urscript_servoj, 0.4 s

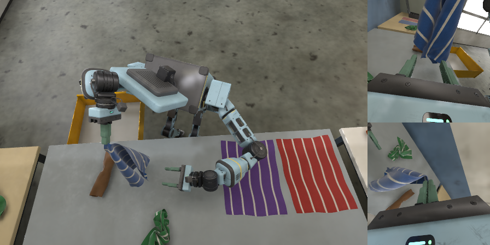R joints 163 13 -64 70 75 -99 -33, 563 -58 1336, 78 17 -61, 63 -10 77, 2. L joints 105 55 -56 102 133 -48 -48, 563 136 1036, 20 -96 -21, -98 -20 0, 59. Torso joints 297. Base. Camera 707 327 2000, -41 -20 -89, -34 94 -5
servoj([2.8410, 0.2352, -1.1094, 1.2142, 1.3159, -1.7289, -0.5725]) # right
rq_move(251) # right
servoj([1.8305, 0.9542, -0.9717, 1.7777, 2.3276, -0.8338, -0.8395]) # left
rq_move(118) # left
set_torso([0.297])
set_base([0.000, 0.000, 0.0000])

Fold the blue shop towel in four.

servoj([2.8407, 0.2361, -1.1093, 1.2159, 1.3150, -1.7281, -0.5718]) # right
rq_move(255) # right
set_base([0.000, 0.000, -0.0001])
